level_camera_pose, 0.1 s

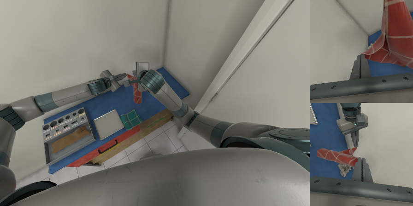R -112 440 474, -40 53 75, 0 -82 58, 2. L -221 572 591, 40 43 81, 60 55 -59, 2. Base. Head -12 58. Camera 1607, 0 85 53, 100 0 0
R472610368460553575500418558002 L445643398540543581560555441002 B500500500 E500500

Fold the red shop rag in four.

R475613361456543579505414550000 L446639396544549575545561435000
